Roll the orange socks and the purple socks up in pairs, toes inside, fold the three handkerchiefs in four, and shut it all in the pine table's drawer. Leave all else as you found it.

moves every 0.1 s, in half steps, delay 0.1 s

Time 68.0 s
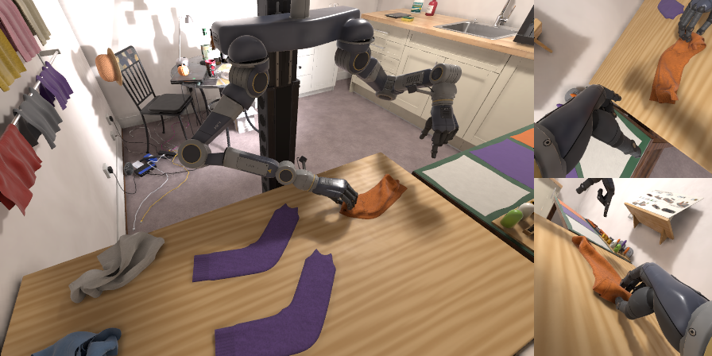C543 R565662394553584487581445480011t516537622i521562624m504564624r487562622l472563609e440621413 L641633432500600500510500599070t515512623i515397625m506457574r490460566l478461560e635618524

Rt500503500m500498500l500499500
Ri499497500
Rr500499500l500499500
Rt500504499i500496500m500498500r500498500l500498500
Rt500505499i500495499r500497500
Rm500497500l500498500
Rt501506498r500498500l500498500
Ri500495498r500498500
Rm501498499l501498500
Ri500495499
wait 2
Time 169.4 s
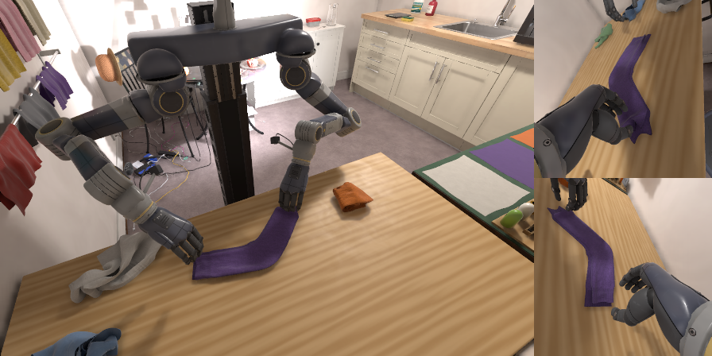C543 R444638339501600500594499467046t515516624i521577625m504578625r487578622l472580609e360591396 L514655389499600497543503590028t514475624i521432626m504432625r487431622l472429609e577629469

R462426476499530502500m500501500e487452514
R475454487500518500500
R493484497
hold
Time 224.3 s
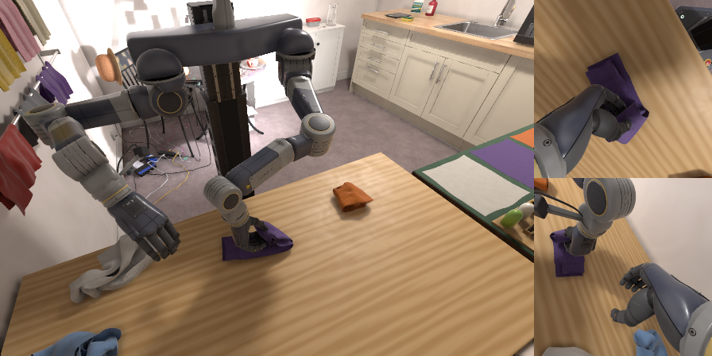C543 R436624334500600500586500449050t515514624i521579625m504580625r487580622l472582609e357582398 L493656361573559533554419525009t516464624i521440625m504440625r487444622l472443609e530594395

hold
hold
hold
hold
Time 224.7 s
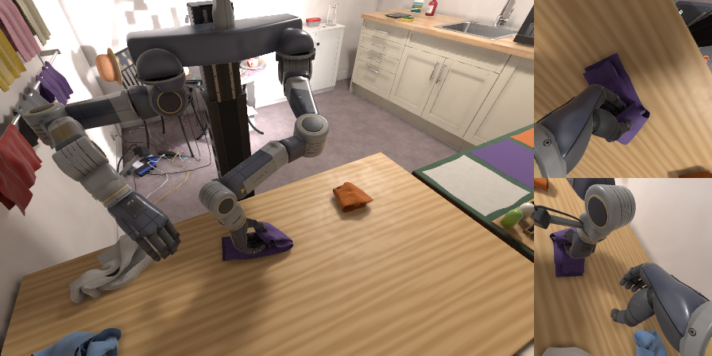C543 R436624334500600500586500449050t515514624i521579625m504580625r487580622l472582609e357582398 L493657360575557533552418524009t516464624i521440625m504440625r487444622l472443609e528594394

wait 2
L499500502
L497504501
L497508503
L497504503t500493498i500504499r500500499l500499500
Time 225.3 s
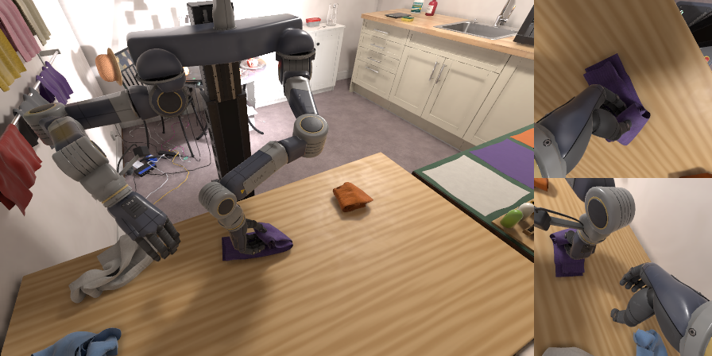C543 R436624334500600500586500449050t515514624i521579625m504580625r487580622l472582609e357582398 L492658360575557533552418524009t516464624i521440625m504440625r487444622l472443609e528594394

L499500502t499500500i500499500m500498500r500495500l500494500
Lt499505501i500497501m500497501r500492500
L501496503i500497500m500497501r500493500l500493500
Lt499504501i500498500m500498501
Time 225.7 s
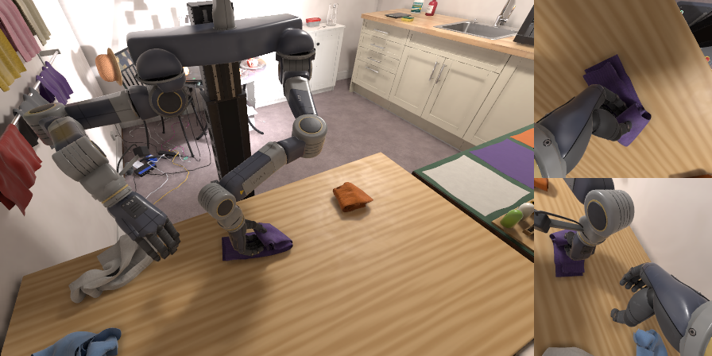C543 R436624334500600500586500449050t515514624i521579625m504580625r487580622l472582609e357582398 L492659360575557533552418524015t515468624i521438626m504438625r487438622l472438609e527595394

Lt499502500m500499500
hold
Lt500502500i500497500m500498500r500497500l500497500
Lt500502500m500497500
L499496502t500503500i500497500m500497500r500497500l500496500
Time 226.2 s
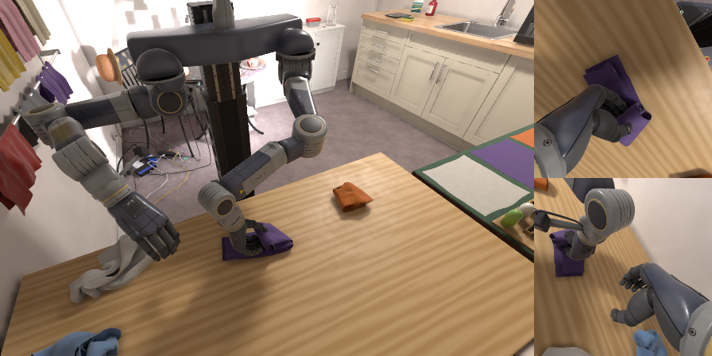C543 R436624334500600500586500449050t515514624i521579625m504580625r487580622l472582609e357582398 L492658360575557533552418524021t515472625i521435626m504435626r487434622l472433609e527595394

Lt500504500i500496500m500496500r500496500l500496500
L499496502t500503500i500498500r500497500
L497494501498500504500t500503500i500497500m500497500r500497500l500496500
L496492500498500505500i500498500m500498500r500498500e505490498
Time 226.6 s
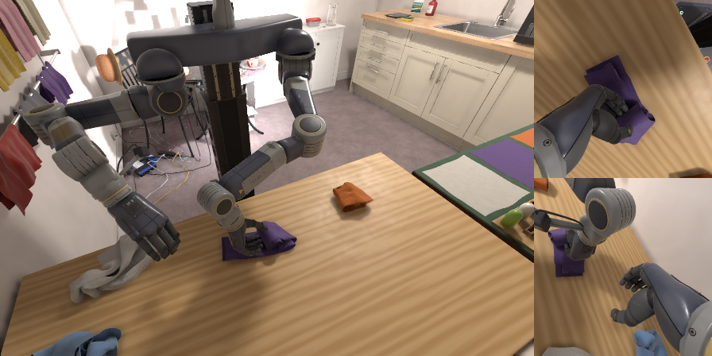C543 R436624334500600500586500449050t515514624i521579625m504580625r487580622l472582609e357582398 L491658360575557533552418524029t514475625i521431626m504431626r487430622l472429609e527594394

L492492499497500507500t501503500i500497500m500497500r500497500l500497500
L487492494497500507500
L485492495497500507500t500503500i500497500m500497500r500497500l500497500
L486490496497500507500t500503500
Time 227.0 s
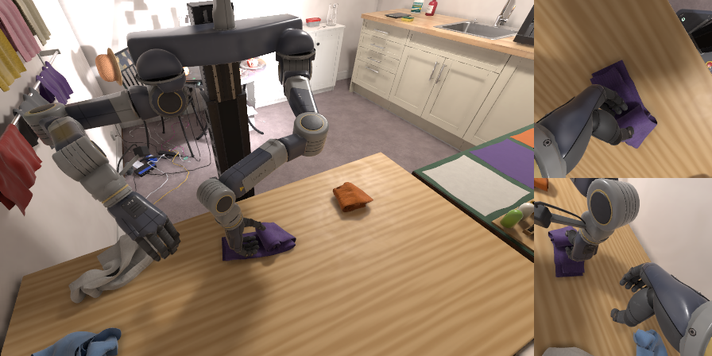C543 R436624334500600500586500449050t515514624i521579625m504580625r487580622l472582609e357582398 L489656359572562532556422526035t515478625i521428626m504428626r487427622l472426609e527593394

L490488498496500509500t500503500i500497500m500497500r500497500l501497500
L494488499496500509500t500503500
L499488502493500516500t500504500i500496500m500496500r500497500l500497500
L503484503488500525500
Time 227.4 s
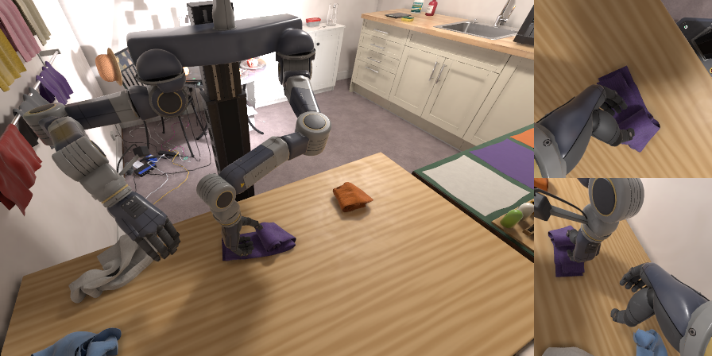C543 R436624334500600500586500449050t515514624i521579625m504580625r487580622l472582609e357582398 L486654358567568530562427528041t515481625i521425626m504425626r487424622l473422610e529592394

L507480503487500529500t500504500i500496500m500496500r500496500l500496500
L508478506487500529500
L508476506487500529500t500504500i500496500m500496500r500495500l500495500e565506521
L510476507487500529500r500497500l500497500
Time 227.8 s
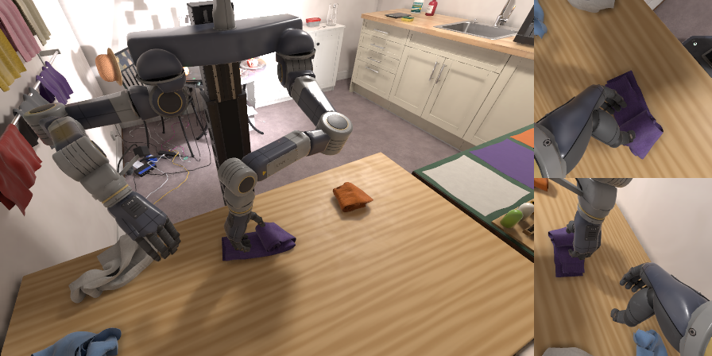C543 R436624334500600500586500449050t515514624i521579625m504580625r487580622l472582609e357582398 L487651358550583522576445534050t515486625i522421626m504420626r487420622l473418610e543595397

L514474508487500529500t500505500i499495500m500496500r500496500l500496500
L516476509487498529500t500503500i499497500
L522484510486494526500t500504500i500497500m500497500r500497500l500497500
L528494511486492526500i500497500m500497500r500497500l500498500
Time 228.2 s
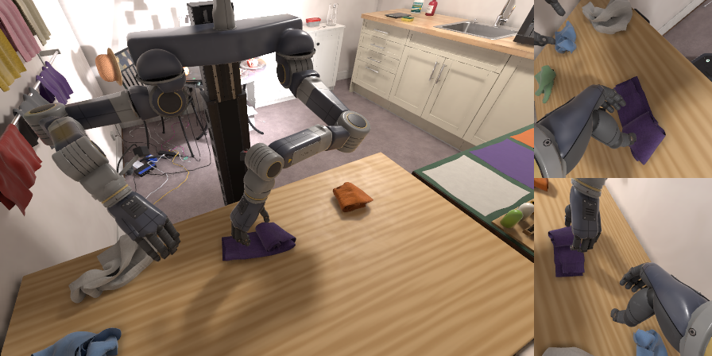C543 R436624334500600500586500449050t515514624i521579625m504580625r487580622l472582609e357582398 L489646359530594513586467540059t515490625i521416626m504416626r487416622l472413610e557598404

L531498510484490526500
L530500511484490526500t500502500i500498500m500498500r500497500l500499499
L530500511485490528500
L530500511485488528500t500503500i500498500m500498500r500498500l500498499e537546574
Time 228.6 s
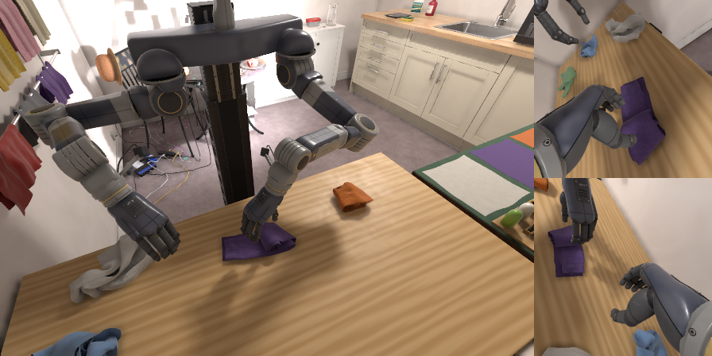C543 R436624334500600500586500449050t515514624i521579625m504580625r487580622l472582609e357582398 L495646360510599503587490549064t515493625i521413626m504414626r487413622l472412610e569607416

L530500511484488526500l500496499
L530502511484490526500i500498500m500498500r500498500l500495498
L530502511484490526500
L528500511487490525500
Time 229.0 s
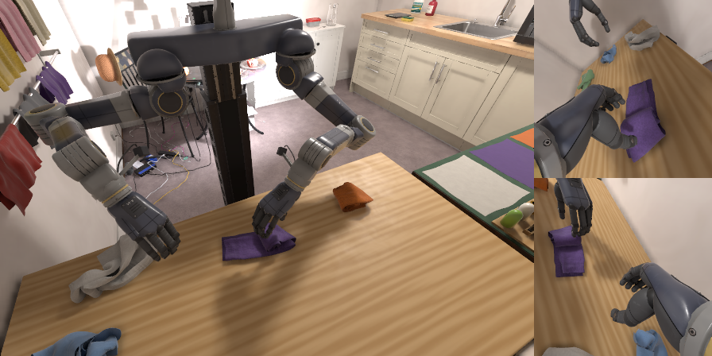C543 R436624334500600500586500449050t515514624i521579625m504580625r487580622l472582609e357582398 L500646362489599491582514556068t515495625i521411626m504412626r487411622l473411609e576618434

L516500507491494516500l499497499
hold
hold
hold
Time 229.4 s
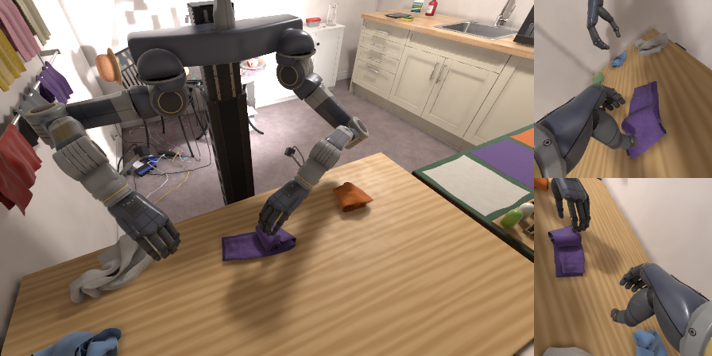C543 R436624334500600500586500449050t515514624i521579625m504580625r487580622l472582609e357582398 L503646362481597485578525558069t515495625i521411626m504411626r487410622l473411609e575625445

L506512507498504505500t500503500i500497500m500497500r500497500l499495498
L509526513493506510500t500506500i500495500m500494500r500495500l499493497
L509530515490506513500i500495500
L508526512490506513500
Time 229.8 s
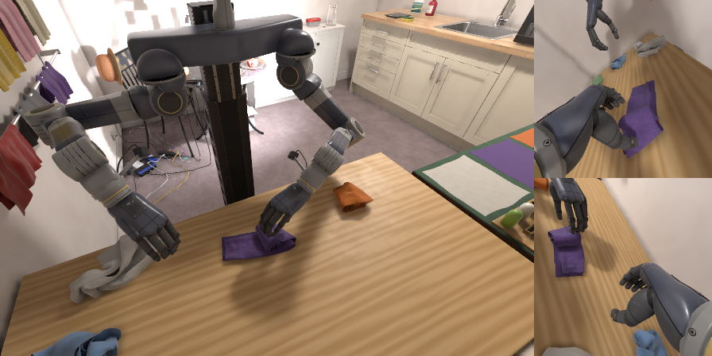C543 R436624334500600500586500449050t515514624i521579625m504580625r487580622l472582609e357582398 L504650364475595483578530554077t515499625i521407626m504407626r487406622l473409608e574628449

L506526507494504508500
L503526503e493508510
L500524504
L501524503
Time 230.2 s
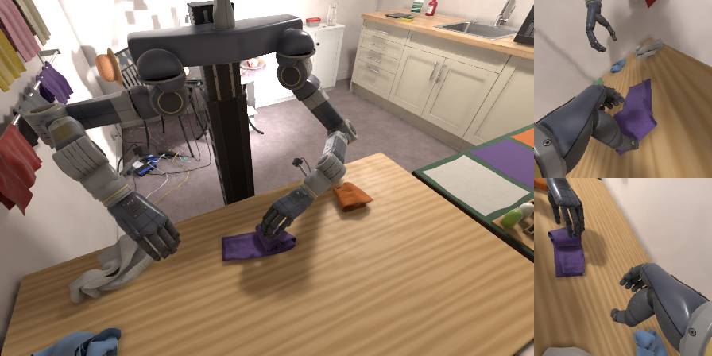C543 R436624334500600500586500449050t515514624i521579625m504580625r487580622l472582609e357582398 L504656365470593480578536551080t514501625i521406626m504405626r487405622l473408608e571633455

L501522503
L501518503t501498500i500503500m500503500r500503500l500499500
L499512502499500502500i500501500m500501500
L496504498t501494501i500503501m500502500r500505500l500501501
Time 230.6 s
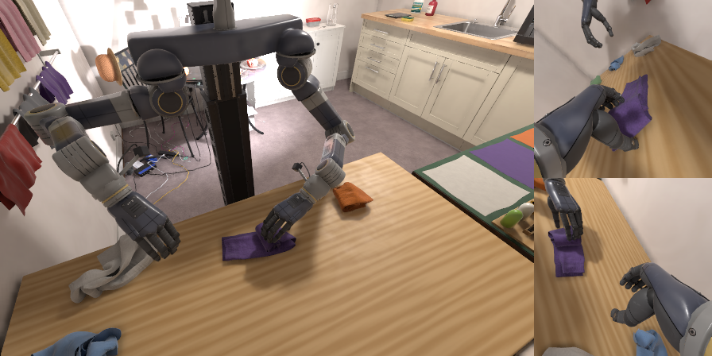C543 R436624334500600500586500449050t515514624i521579625m504580625r487580622l472582609e357582398 L504660365470593480578536551078t515500625i521407626m504407626r487407622l473407608e569635457

L495502498498500504500t500496500i500504500m500504500
Li500503500m500505500r500504500l500504501
L496504500497500503500i500501499r500504500
L494504499496500505500t500497500i500502500m500505500r500504500l499503500
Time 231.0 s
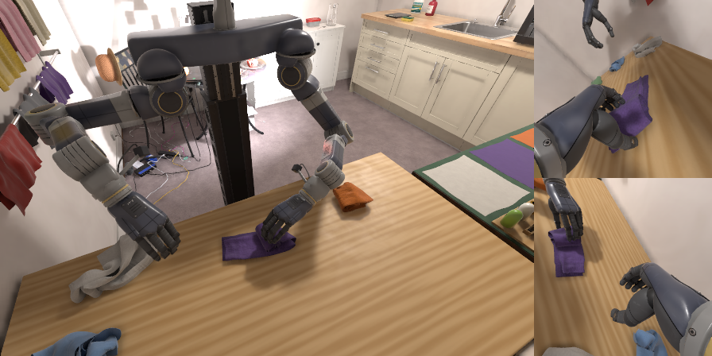C543 R436624334500600500586500449050t515514624i521579625m504580625r487580622l472582609e357582398 L504661364468593479577538551071t515497625i521411626m504411626r487411622l473412610e568636457

L494504499498500505500t500496500i500503500m500505500r500504500l499501499
L495506498498500505500t500492500i500504500m500505500r500505500l499499499
L495506498496500505500t500490500m500505500
L494506499496500505500i500507500m500505500r500505500l499501498
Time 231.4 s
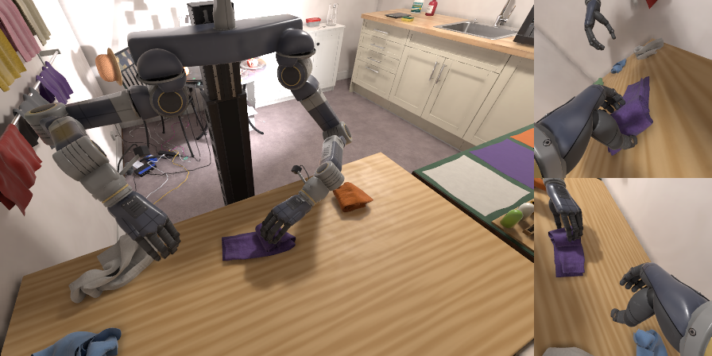C543 R436624334500600500586500449050t515514624i521579625m504580625r487580622l472582609e357582398 L503661363466591477576541550062t515493624i521414626m504416626r487417622l473417611e567637457

L496504500498500505500i500504500m500505500r500504500l499492498
L496504500498500505500t500496500i500507500m500506500r500505500
L496504500496500505500t500496500i500505500r500504500
L496504500496500505500t500496500i500505500m500506500r500506500
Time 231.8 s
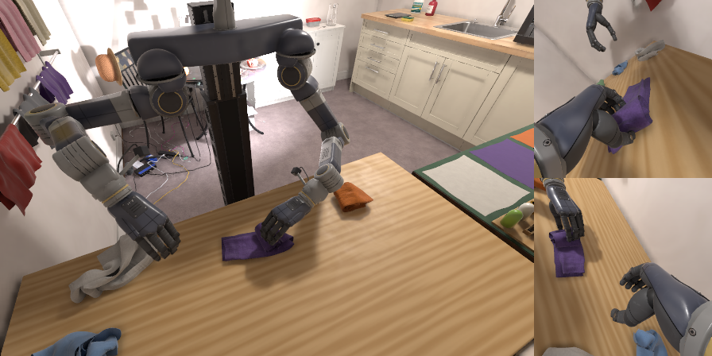C543 R436624334500600500586500449050t515514624i521579625m504580625r487580622l472582609e357582398 L502661363463590475575544550048t515485624i521420626m504423626r487422622l472410609e565638458

L496504500498500505500t500496500i500506500
L497504501498500505500t500497500i500506500m500505500r500505500
L497504501t500497500i500506499
L497504501497500503500t500497500i500506499m500504499r500504500
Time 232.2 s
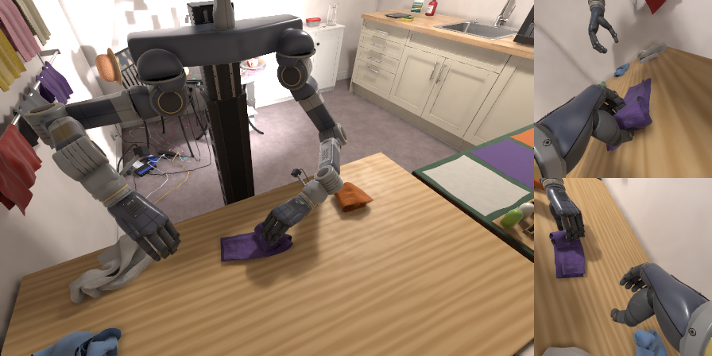C543 R436624334500600500586500449050t515514624i521579625m504580625r487580622l472582609e357582398 L501662362461588474573547549037t515480624i521428626m504429626r487428622l472409609e563639459

L497504501496500505500i500504500
L497504501498500505500t500497500i500504500m500504499r500504500
L497504501498502505500i500503500m500503500
L497504501t500498500
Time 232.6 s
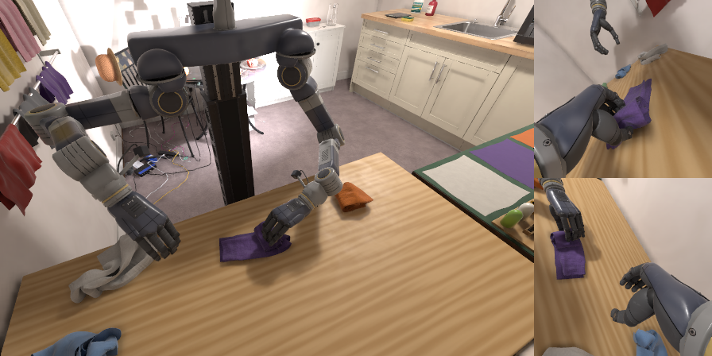C543 R436624334500600500586500449050t515514624i521579625m504580625r487580622l472582609e357582398 L500662362458586472572550548028t515476624i521433625m504433625r487432622l472409609e562640460

L497504501499500502500t500498500
hold
L499502502t500498501
Li500504500m500505500r500504500
Lt500498500
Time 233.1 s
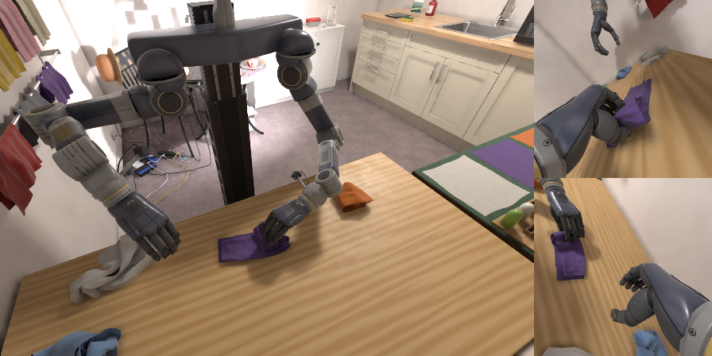C543 R436624334500600500586500449050t515514624i521579625m504580625r487580622l472582609e357582398 L500662362457586472571551547025t515473624i521434625m504434625r487433622l472409609e561641460

Lt500496500i500504500m500504500
hold
hold
Lt500498499i500503499m500502499r500506500
Lt501493498i500505499m500504499r500507500
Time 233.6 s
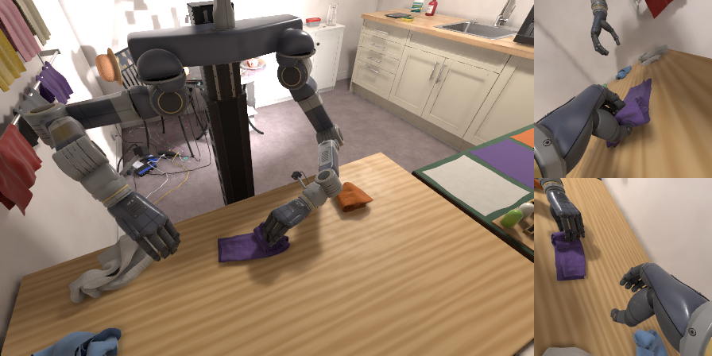C543 R436624334500600500586500449050t515514624i521579625m504580625r487580622l472582609e357582398 L500662362457586472571552547020t515471625i521436626m504437626r487437622l472410609e561641460

Lt501489497i500507498m500505498
Li500507498
hold
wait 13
L518500508501500498500
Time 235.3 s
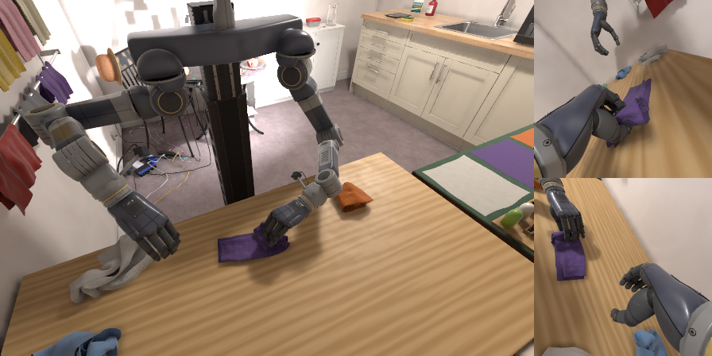C543 R436624334500600500586500449050t515514624i521579625m504580625r487580622l472582609e357582398 L500663362457586472571552547015t515470624i521439625m504439625r487442622l472410609e561641460

L536498512502500496500e515492511
L542496515502500496500e517490512
L538496513502500496500e515490511
L534496511503500497500
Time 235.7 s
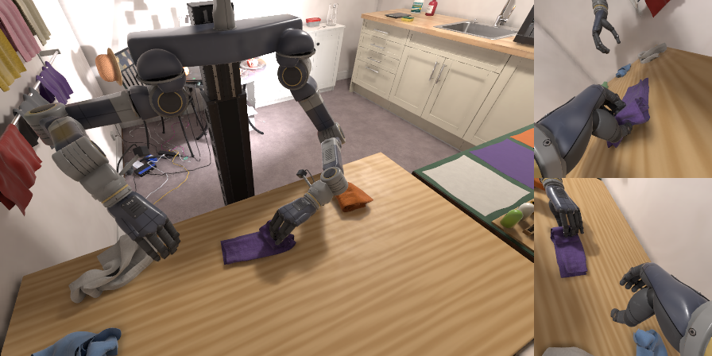C543 R436624334500600500586500449050t515514624i521579625m504580625r487580622l472582609e357582398 L506662364459587472573550548015t515469624i521439625m504439625r487442622l472410609e563640462

L533494510504500495500
L529494509
L523494508502500496500
L518492508502500495500
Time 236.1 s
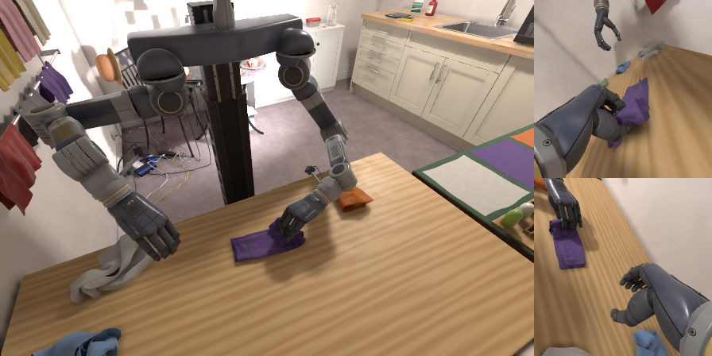C543 R436624334500600500586500449050t515514624i521579625m504580625r487580622l472582609e357582398 L513661366461588474574547549015t515470624i521439625m504439625r487443622l472410609e565638464

L515492507502500495500
L511492505503500497500
L505490502504500495500
L499488502508504486500
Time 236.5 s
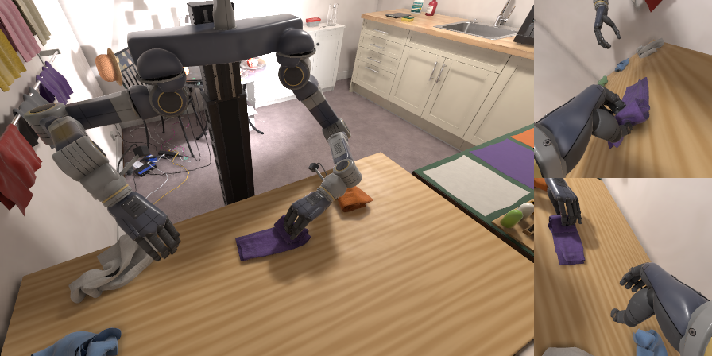C543 R436624334500600500586500449050t515514624i521579625m504580625r487580622l472582609e357582398 L517660367464590476575543550015t515470624i521439625m504439625r487443622l472410609e568636464

L496484500513506477500
L492480499514506474500
L490478498516506474500e541448439
L488478497516506474500e535444432
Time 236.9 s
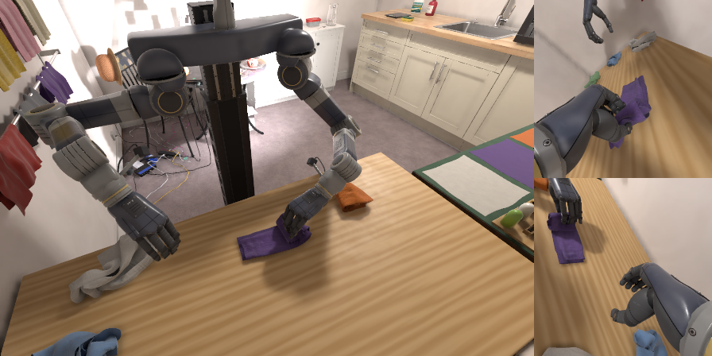C543 R436624334500600500586500449050t515514624i521579625m504580625r487580622l472582609e357582398 L516657367477596485582527550015t515470624i521439625m504440625r487443622l472410609e575629456

L486478496516506474500e525444430
L486482496513506475500t501490497
L486486496513506475500
L484490497514508474500
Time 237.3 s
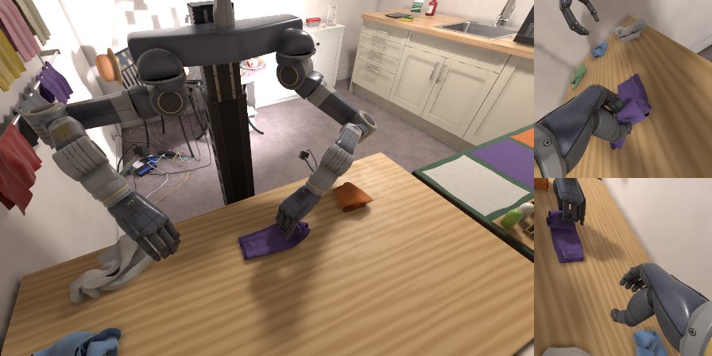C543 R436624334500600500586500449050t515514624i521579625m504580625r487580622l472582609e357582398 L514653366496600497588505548015t515470624i521440625m504440624r487443622l472410609e580618441

L482492496513508471500
L480494495512508473500
L480494495512508473500
L478496495512510473500
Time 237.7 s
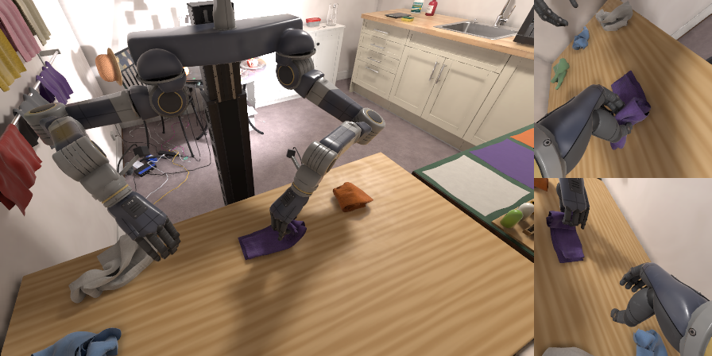C543 R436624334500600500586500449050t515514624i521579625m504580625r487580622l472582609e357582398 L511651365517598507589481542014t516469624i521440625m504440624r487443622l472410609e578607426

L476496496512510473500e460456433
L476498496512508473500e454458437
L478500495511508472500e449466444
L477502496511508472500e443470448
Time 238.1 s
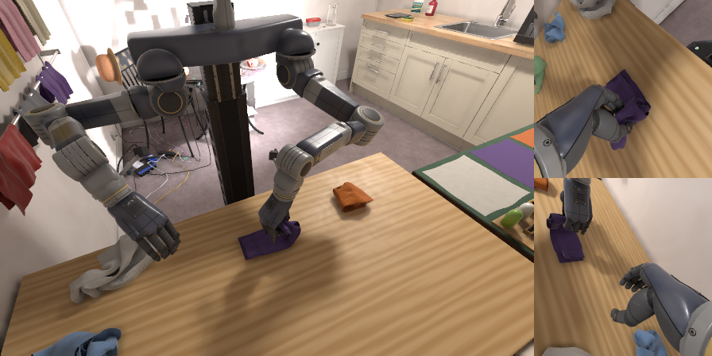C543 R436624334500600500586500449050t515514624i521579625m504580625r487580622l472582609e357582398 L507651364538591514585459533014t516469624i521440625m504440624r487443622l472410609e569598412

L477506496509506471500
L477508496509506471500
L477512496509506471500
L478514495509508471500
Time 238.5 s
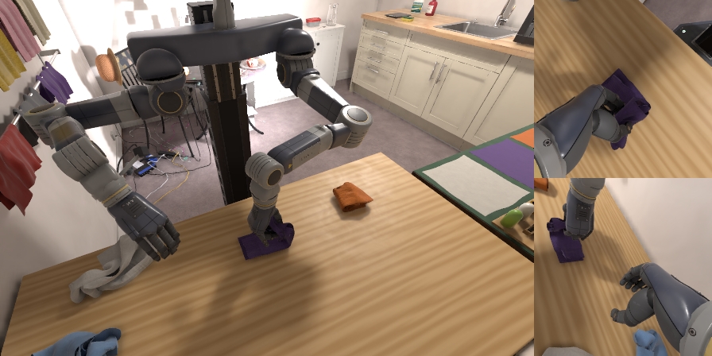C543 R436624334500600500586500449050t515514624i521579625m504580625r487580622l472582609e357582398 L502652362558579518575439525014t516469624i521440625m504440624r487443622l472410609e556593401

L477516496509508471500
L477516496508506473500
L480516495507506475500
L484512497505504485500
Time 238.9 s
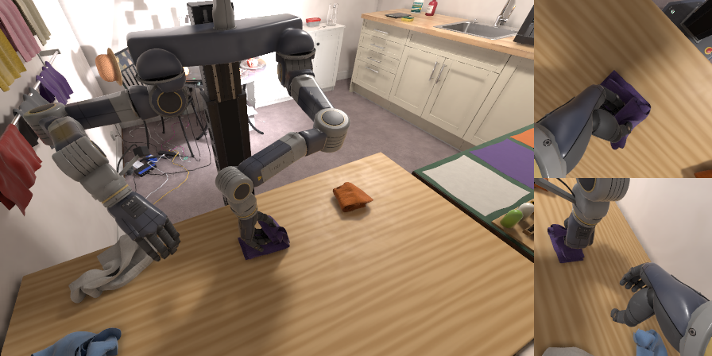C543 R436624334500600500586500449050t515514624i521579625m504580625r487580622l472582609e357582398 L498654361575563520561423517014t516469624i521440625m504440624r487443622l472410609e539591395

L485510500501502494500
L493506501
hold
hold
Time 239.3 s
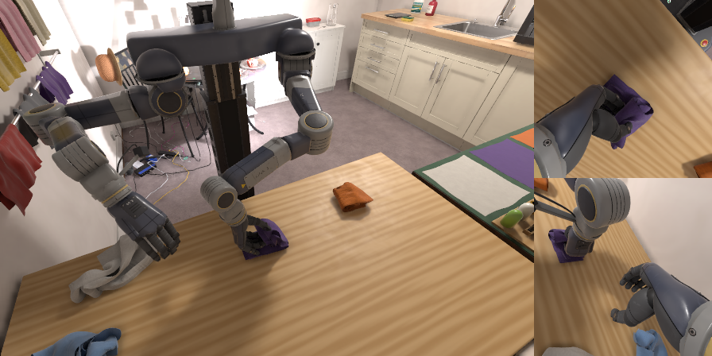C543 R436624334500600500586500449050t515514624i521579625m504580625r487580622l472582609e357582398 L495657360580557520555418514014t516469624i521440625m504440624r487443622l472410609e531592394

hold
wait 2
L497500501
L494502499
hold
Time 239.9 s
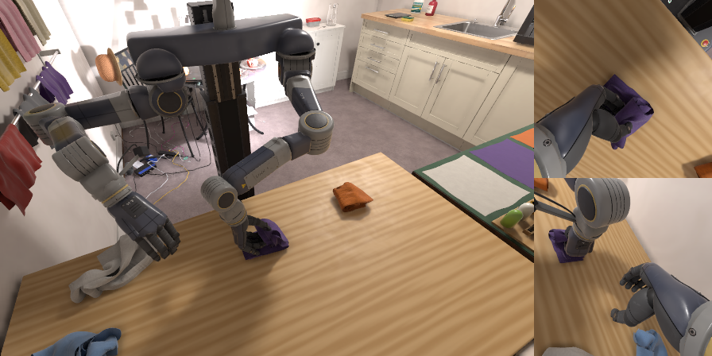C543 R436624334500600500586500449050t515514624i521579625m504580625r487580622l472582609e357582398 L495657360580557520555418514014t516469624i521440625m504440624r487443622l472410609e531592394

Lt500491498l501501500
L501498503t500494498i499502499m501500500r500498499l500506501
L501496503t499501500i500496501m500496501r500496500l501512502
Lt499505501i500493501m500492501r500490500l502516500
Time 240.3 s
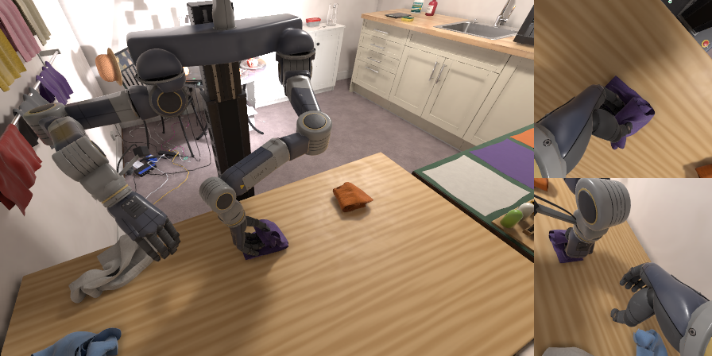C543 R436624334500600500586500449050t515514624i521579625m504580625r487580622l472582609e357582398 L494657360580557520555418514015t516469624i521439625m504439625r487442622l472414610e530592394

L499496502t499505501i500493501r500490500l500512500
L499496502t499508500i500491500m500492500r500491500l499502499
L499494502t500504500i500496500m500497500l499501499
L497494501500498504500t500505500i500496500m500496500r500495500l500498499
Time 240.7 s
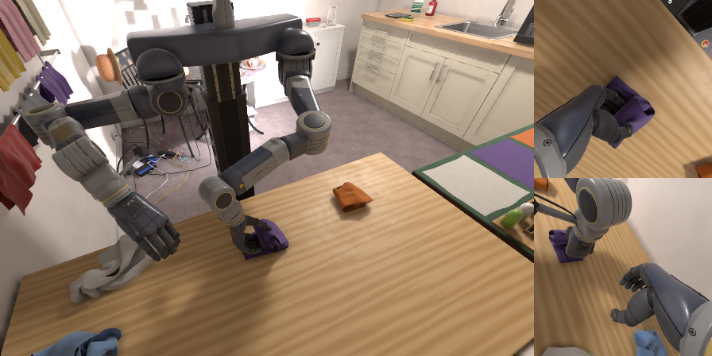C543 R436624334500600500586500449050t515514624i521579625m504580625r487580622l472582609e357582398 L494656359580557520555418514032t515477625i521429626m504430625r487431622l472426610e530592394

L494494499499496506500m500497500r500496500l501498500
L489492500497496507500t500503500i500498500m500497500r500496499l500496500
L486492498497496507500i500498500m500497500e497488497
L486492498499498508500t500502500i500497500r500497500l500498500e495488496
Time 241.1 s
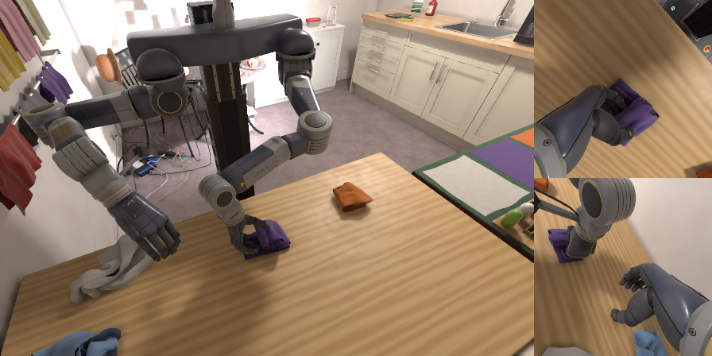C543 R436624334500600500586500449050t515514624i521579625m504580625r487580622l472582609e357582398 L492655359576561521559421517039t515480625i521427626m504426625r487426622l472423609e530591394

L486490496499498508500t500503500m500498500l500498500e496496498
L490488498497496507500i500497500m500498500r500497500l500497500
L494488499496496509500t500503500m500497500
L499486502494498519500t500503500i500497500m500497500r500497500l500497500
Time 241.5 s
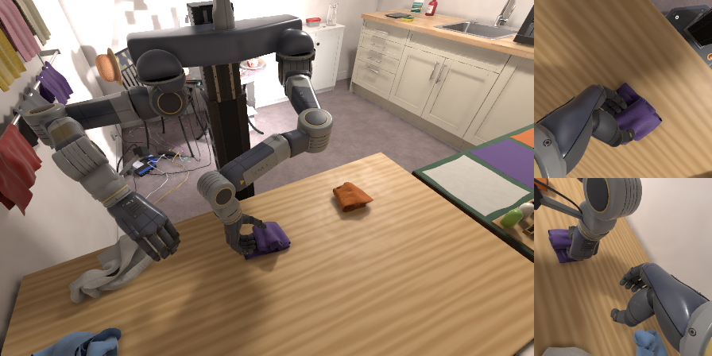C543 R436624334500600500586500449050t515514624i521579625m504580625r487580622l472582609e357582398 L489653358572566522563424519044t515483625i521423626m504424625r487423622l472421609e530590394

L505484504492500527500t500503500m500497500
L506482505491500529500t500503500i500497500m500497500r500497500l500497500
L506480505490500531500t500503500i500497500m500497500r500497500l500497500
L509476504490500531500t500503500i500497500m500497500r500497500l500497500
